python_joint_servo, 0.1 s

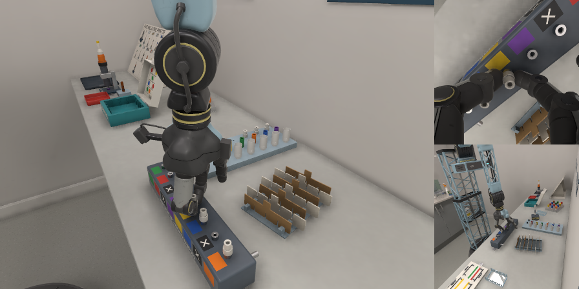R joints 28 72 3 108 4 3 -79, 532 -204 78, -2 7 -100, 67 74 4, 9, tips 0 -15 173, 30 95 176, 0 17 177, -30 95 176. Torso joints 859. Base. Camera 405 -584 434, 37 78 -50, 90 -44 -2
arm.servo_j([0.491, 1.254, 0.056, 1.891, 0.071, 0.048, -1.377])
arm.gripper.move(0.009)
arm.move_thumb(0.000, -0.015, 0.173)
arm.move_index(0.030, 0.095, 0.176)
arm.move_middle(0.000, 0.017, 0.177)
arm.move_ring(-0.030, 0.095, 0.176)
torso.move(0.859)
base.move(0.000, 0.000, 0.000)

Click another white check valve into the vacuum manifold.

arm.servo_j([0.497, 1.266, 0.061, 1.881, 0.067, 0.055, -1.379])
arm.gripper.move(0.000)
arm.move_thumb(0.000, 0.003, 0.166)
arm.move_index(0.030, 0.096, 0.176)
arm.move_middle(0.000, -0.016, 0.162)
torso.move(0.857)
